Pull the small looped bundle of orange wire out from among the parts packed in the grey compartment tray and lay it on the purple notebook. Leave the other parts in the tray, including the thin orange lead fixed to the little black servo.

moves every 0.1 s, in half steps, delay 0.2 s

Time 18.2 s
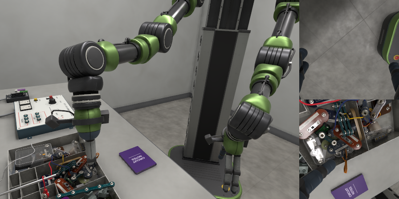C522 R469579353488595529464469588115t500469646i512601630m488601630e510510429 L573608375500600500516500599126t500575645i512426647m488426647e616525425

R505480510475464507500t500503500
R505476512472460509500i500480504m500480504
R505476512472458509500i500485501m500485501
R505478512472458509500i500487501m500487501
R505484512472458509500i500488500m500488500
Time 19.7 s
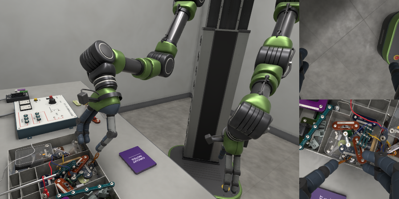C522 R470576357476590464412496548036t500476645i512529646m488529646e517539455 L573608375500600500516500599126t500575645i512426647m488426647e616524425

R502506515471458508500t500497500i500498500m500498500
R502504515471458508500t500495501
R502504515471458508500t500493502
R502506515471458508500
R502506513471458508500
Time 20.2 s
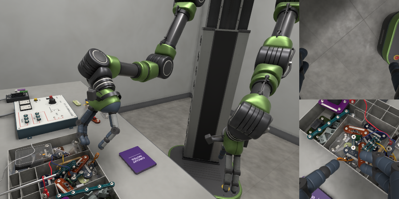C522 R470577359485580441402498522034t500475645i512525646m488525646e516543462 L573608375500600500516500599126t500575645i512426647m488426647e616524425

R502506513472458509500
R502504513472458509500
R499506510472458509500
R500510508472458509500
R499512504471458508500
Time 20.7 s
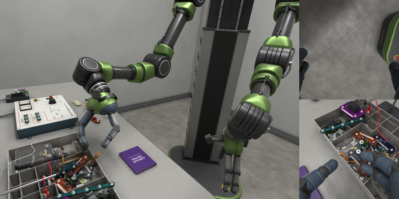C522 R471578361500567425400494494036t500473645i512526646m488526646e514543465 L573608375500600500516500599126t500575645i512426647m488426647e616524425

R499512504471458508500
R499512502471458508500
R499510502472460509500
R501506502479470506500
R503502503
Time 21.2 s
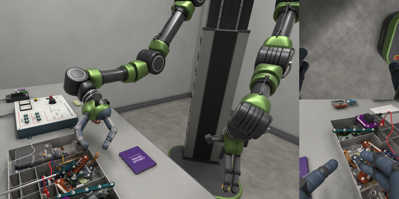C522 R470581362520551416406485469036t500473645i512526646m488526646e507538462 L573608375500600500516500599126t500575645i512426647m488426647e616524425

hold
hold
hold
hold
hold
hold
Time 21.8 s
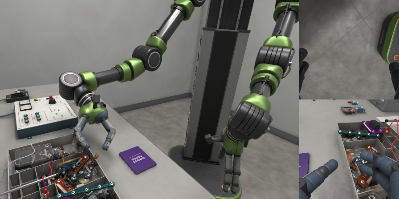C522 R471582362527546415410480460036t500473645i512526646m488526646e502534459 L573608375500600500516500599126t500575645i512426647m488426647e617524425

R502498501
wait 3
R500504494502502494500t500504500i500497500m500497500
R500508485503504488500i500496500m500496500
R504514480t500504500i500496500m500496500
R507514477t500501500i500500501m500500501
R511514478t500506498i500496499m500496499
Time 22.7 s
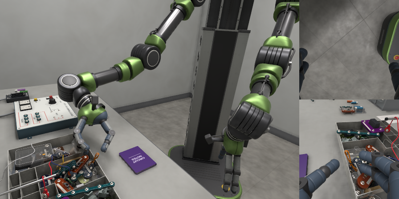C522 R470583360528546416409484461030t500476645i512523646m488523646e501532458 L573608375500600500516500599126t500575645i512426647m488426647e616524425

R509510482t500502500i500498500m500498500
R510508488t500505499i500495499m500495499
R507504492t500499501i500499500m500499500
Rt500503499i500497499m500497499
Rt500498501i500501501m500501501
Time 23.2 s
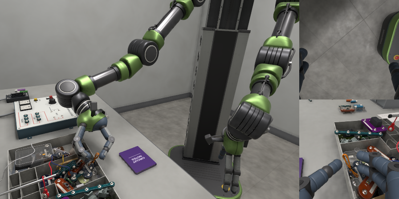C522 R471586356528546416409485462022t500481644i512519646m488519646e498527453 L573608375500600500516500599126t500575645i512426647m488426647e617524425

hold
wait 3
Rt500504500i500495500m500495500
Rt500505500i500494500m500494500
Ri500494500m500494500
Rt500505500i500494499m500494499
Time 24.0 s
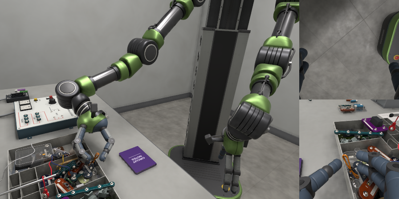C522 R472586355528546416409485462020t500481645i512518647m488518647e498526452 L573608375500600500516500599126t500575645i512426647m488426647e617525425

Rt500505500i500494499m500494499
Rt500505500i500494500m500494500
Rt500502500m500499500
Rt500499500i500495500m500500499
Rt500501500i500497500m500497499
